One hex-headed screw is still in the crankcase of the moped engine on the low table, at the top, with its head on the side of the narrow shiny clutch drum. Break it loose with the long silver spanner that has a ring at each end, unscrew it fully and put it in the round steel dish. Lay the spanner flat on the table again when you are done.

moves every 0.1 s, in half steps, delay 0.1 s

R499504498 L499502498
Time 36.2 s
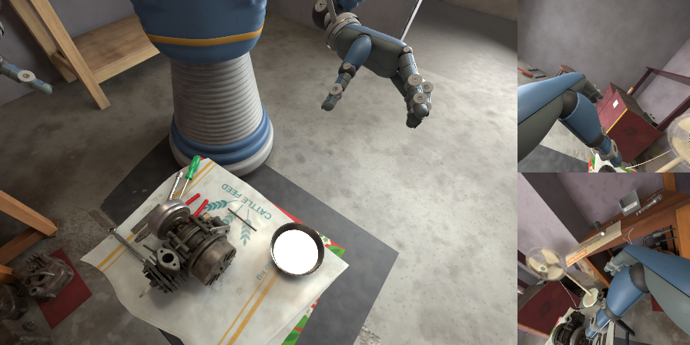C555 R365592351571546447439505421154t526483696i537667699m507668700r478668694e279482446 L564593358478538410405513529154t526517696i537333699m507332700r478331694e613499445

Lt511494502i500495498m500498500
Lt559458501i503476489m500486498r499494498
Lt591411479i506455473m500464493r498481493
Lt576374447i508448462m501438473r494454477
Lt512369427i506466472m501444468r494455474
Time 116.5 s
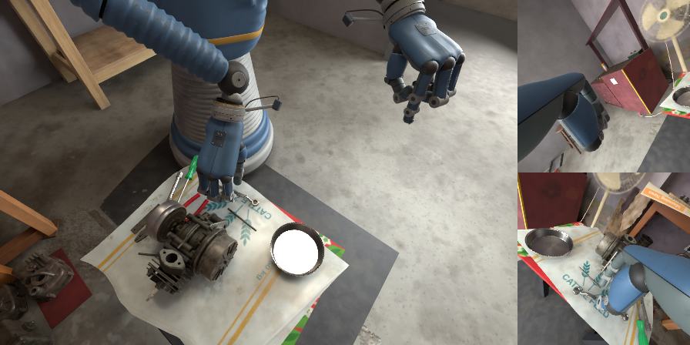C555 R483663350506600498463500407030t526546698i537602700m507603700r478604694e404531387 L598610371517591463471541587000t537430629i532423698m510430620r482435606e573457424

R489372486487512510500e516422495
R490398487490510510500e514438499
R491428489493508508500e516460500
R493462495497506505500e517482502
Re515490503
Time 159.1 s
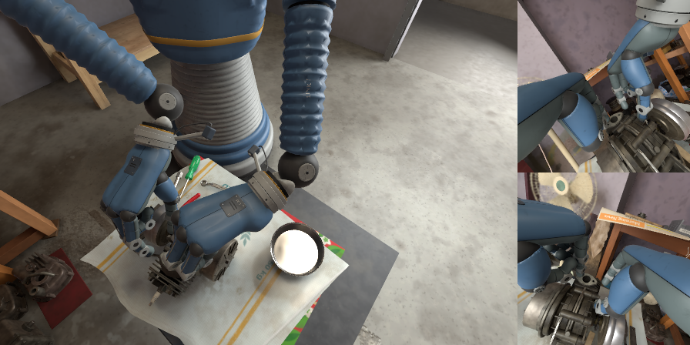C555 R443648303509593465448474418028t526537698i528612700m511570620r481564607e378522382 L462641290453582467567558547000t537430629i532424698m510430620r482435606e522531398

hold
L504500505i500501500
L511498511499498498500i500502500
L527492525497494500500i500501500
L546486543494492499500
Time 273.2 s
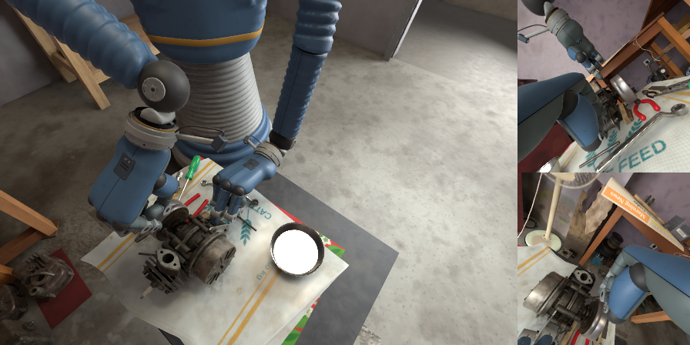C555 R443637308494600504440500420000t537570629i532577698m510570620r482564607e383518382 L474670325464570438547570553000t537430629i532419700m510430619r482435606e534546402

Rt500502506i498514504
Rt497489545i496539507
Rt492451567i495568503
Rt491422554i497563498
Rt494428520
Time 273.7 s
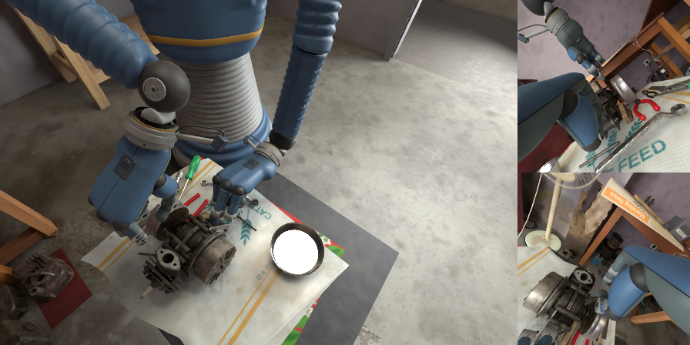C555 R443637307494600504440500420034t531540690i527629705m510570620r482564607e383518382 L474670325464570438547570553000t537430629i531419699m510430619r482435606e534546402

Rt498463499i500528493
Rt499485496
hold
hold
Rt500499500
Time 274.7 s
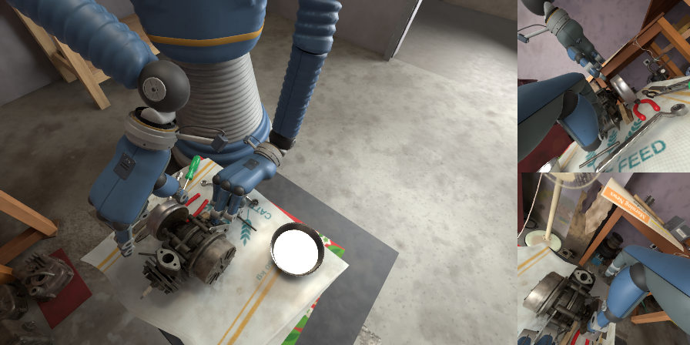C555 R443637308494600504440500420090t527494698i526650701m510570620r482564607e383518382 L474670325464570438547570553000t537430629i531419699m510430619r482435606e534546402

Rt500511500i500492499
R497506500503500498500t499511500i500489500
R499506498505500496500t500511500i500488500
R499506498505500496500t500510500i500488500
R498506497505500496500t500509500i500488500
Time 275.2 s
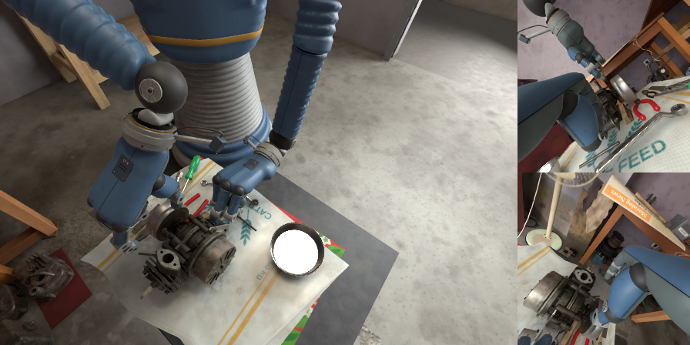C555 R443637307495600506440502420065t526512698i526636700m510570620r482564607e382519382 L474670325464570438547570553000t537430629i531419699m510430619r482435606e534546402

R498506497505500496500t500509500i500488500
R498506497505500493500t500509500i500488500
R498508497505500493500t500509500i501488500
R496508498505500493500t500509500i501488500
R496510498508500494500t500510500i501488500
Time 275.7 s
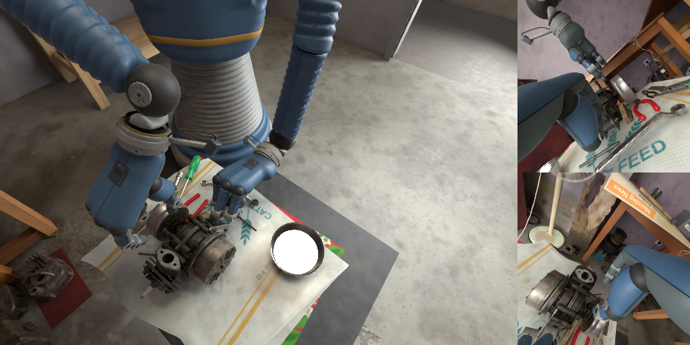C555 R443638307499600510440507420041t526526698i527616700m510570620r482564607e381519382 L474670325464570438547570553000t537430629i531419699m510430619r482435606e534546402

R495508497508500494500t500511500i501488500
R495508497509500493500t500512500i501488500
R495508497508500491500t500513500i501490500
R496510495508500491500t500513500i500495500
R498512497508500491500t500503500i500499500
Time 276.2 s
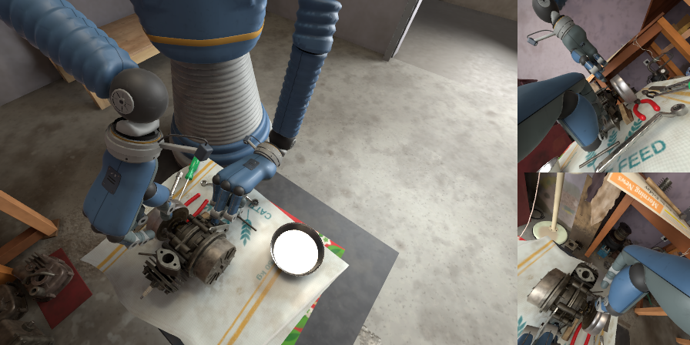C555 R442639307503599516441515421014t526544698i529599700m510570620r482564607e379521382 L474670325464570438547570553000t537430629i531419699m510430619r482435606e534546402

R496512495509502493500t500507498i501490498m500500498r500500498
R495512497509502493500t500504500i500499500m500501500r500500499
R495510497509500493500t501508498i501494498m500500499r500500499
R495510497508500491500t501517495i502486495m500500495r500501496
R496510495508500491500t500501500i500499500m500499500r500500501
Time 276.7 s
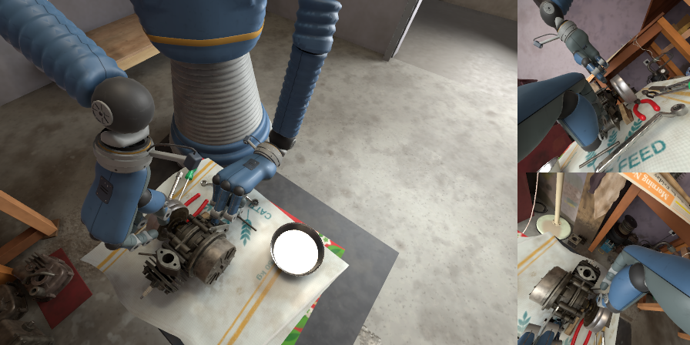C555 R442641307509597523441524423000t527555697i530591698m511570619r482565605e378523382 L474670325464570438547570553000t537430629i531419699m510430619r482435606e534546402

R496512495510502490500t500504499i500497499m500500498r500500498
R496512495510500490500t500503500i500499500m500500495r500500495
R495512497511500491500t499494502i498509502m500500502r500500502
R495512497509500493500i498511503m500500504
R495512497508502491500
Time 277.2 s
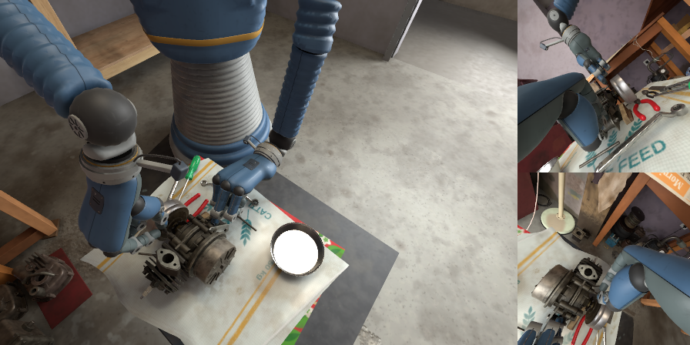C555 R442643306515594531443533425000t526557697i530592699m511570617r482565604e377526383 L474670325464570438547570553000t537430629i531419699m510430619r482435606e534546402

R495512497508500491500m500500502
R495512497508500491500
R496510495509500493500
R498510497509502493500
R498510497508502494500
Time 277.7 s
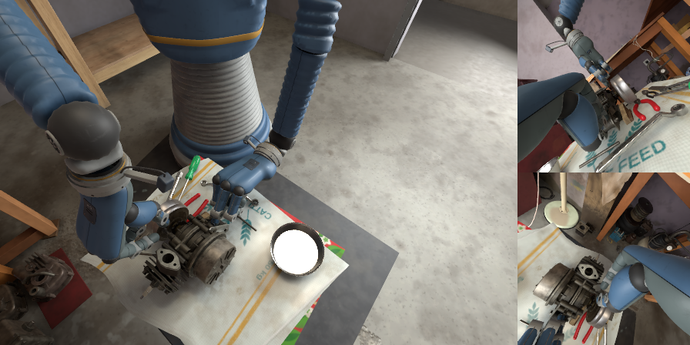C555 R442644306520591537445542428004t526553698i529596700m511570620r482565606e377530383 L474670325464570438547570553000t537430629i531419699m510430619r482435606e534545402

R496510498507500492500
R498510497505500493500
R498510497505500493500
R498510497506500495500
R498508497506500495500
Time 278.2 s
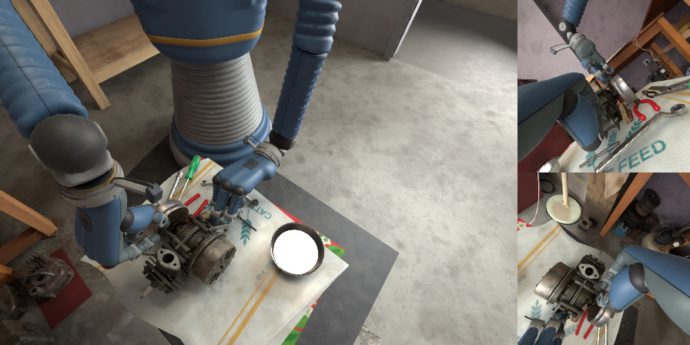C555 R441646306525587542447548430004t526553698i529596700m511570620r482565606e379533384 L474670325464570438547570553000t537430629i531419699m510430619r482435606e534545402

R497508500505500496500
R496508498505502496500
hold
R498506497503500498500
R499504498502500496500
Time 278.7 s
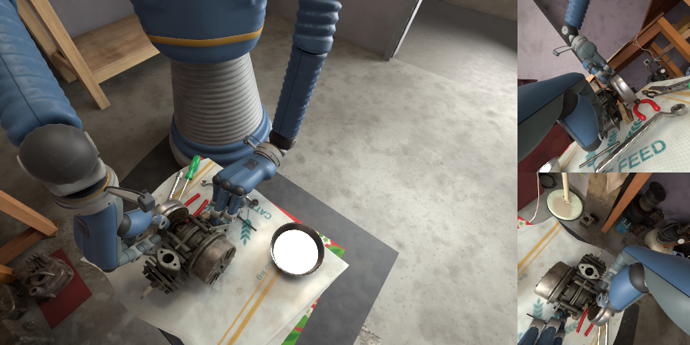C555 R441647306527585545448553433004t526553698i529596700m511570620r482565606e382535384 L474670325464570438547570553000t537430629i531419699m510430619r482435606e534546402

hold
hold
R498504501502500499500
hold
hold
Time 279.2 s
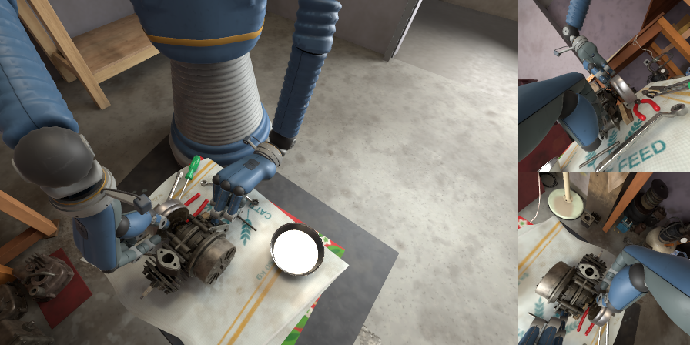C555 R441647306529584546449554433004t526553698i529596700m511570620r482565606e382536384 L474670325464570438547570553000t537430629i531419699m510430619r482435606e534546402

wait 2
R501508502501504502500
R502514506502508506500
R505518509502510506500
R505518509502508506500
R502516506502506503500
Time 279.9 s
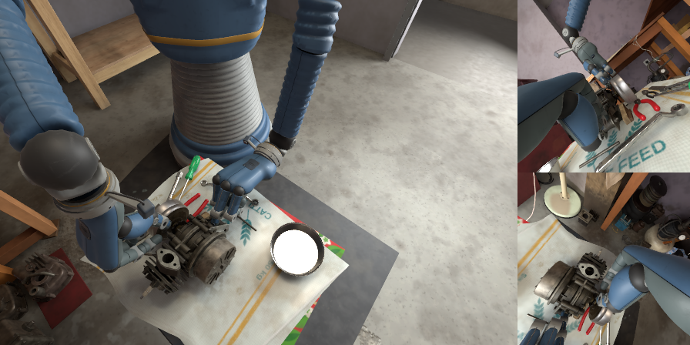C555 R442648306529584547446554436004t526553698i529596700m511570620r482565606e385537385 L474670325464570438547570553000t537430629i531419699m510430619r482435606e534546402

R504512505
R502508503
hold
hold
Rt500505500i500497500
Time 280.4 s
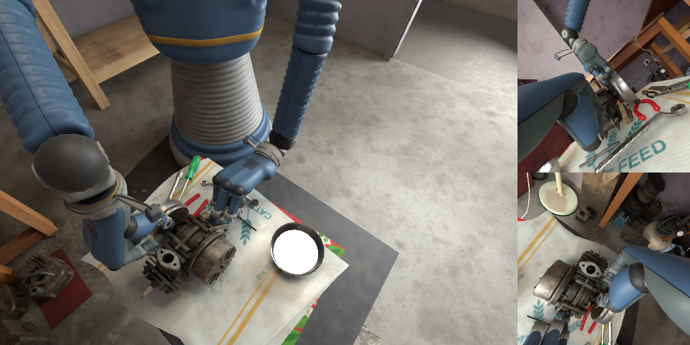C555 R443650307529584547443554438004t526553698i529596700m511570620r482565606e387538385 L474670325464570438547570553000t537430629i531419699m510430619r482435606e534546402

Rt500506500i500496500
Ri500496500
Rt500499500i500496500
R497504500i501496500
Rt501503499i500499499
